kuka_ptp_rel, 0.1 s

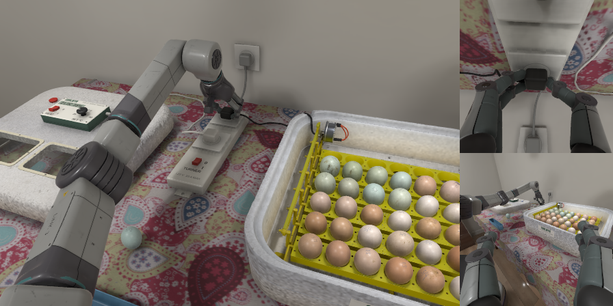R joints 66 51 -18 132 122 -54 61, 559 -55 237, 1 99 -12, 100 -1 1, 126, tips 0 -75 146, 12 74 147, -12 74 147. L joints 92 76 -34 41 -120 79 92, 632 874 64, 33 31 -89, -70 71 0, 29, tips 0 23 145, 12 -23 146, -12 -23 146. Torso joints 42. Camera 320 57 598, 28 73 -62, 92 -40 -5

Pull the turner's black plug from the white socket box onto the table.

R: PTP_REL {A1 -0.19, A2 0.12, A3 0.23, A4 0.10, A5 0.16, A6 0.01, A7 -0.09}
L: PTP_REL {A1 1.73, A2 -0.20, A3 0.03, A4 -0.04, A5 -1.22, A6 1.17, A7 -0.27}
L: GRIP(14.3)
